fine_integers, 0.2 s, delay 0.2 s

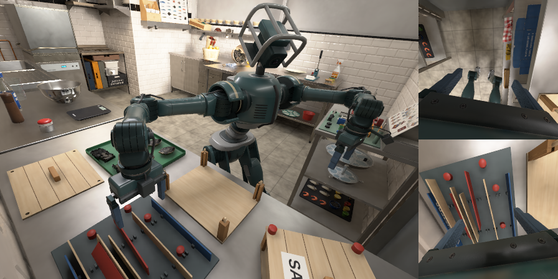R 285 -647 134, 1 0 -100, -26 96 -1, 110. L 463 36 153, 0 0 -100, 0 -100 0, 110. Base. Camera 636 -716 543, -69 52 -51, 56 82 8
28544,-64744,13373,-4147,31063,-65,10970,46298,3607,15313,31413,21,1,11000,0,0,0

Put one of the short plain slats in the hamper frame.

29411,-67327,12218,-4134,31062,-60,6865,46293,3598,15304,31415,17,0,11000,12,-3,3
